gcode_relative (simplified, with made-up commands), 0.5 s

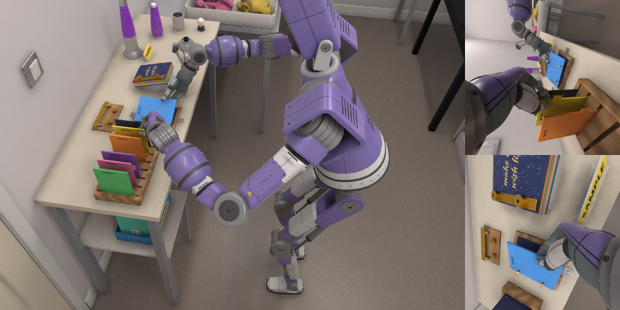R 599 -212 907, 49 81 -32, 11 -42 -90, 0, tips 16 38 124, 20 53 126, 4 52 125, -13 48 122. L 597 50 999, 74 -15 -66, 11 99 -9, 0, tips 15 -41 124, 27 -54 125, 5 -54 125, -10 -41 59. Base. Camera 183 949 2012, 8 -64 -77, -99 -14 2

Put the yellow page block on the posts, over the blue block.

T1 G91 G1 X-2.8 Y-4.3 Z0.7 A-6.9 B3.2 C-3.0 S11.6
T1 M100 (thumb) 0.3 -15.6 3.4
T1 M100 (index) 0.8 16.5 2.4
T1 M100 (middle) -0.1 8.7 0.3
T1 M100 (ring) 0.2 11.0 0.9
T2 G91 G1 X-2.2 Y0.2 Z75.9
T2 M100 (index) 0.4 1.0 -0.4
T2 M100 (ring) 0.0 -1.3 -2.5
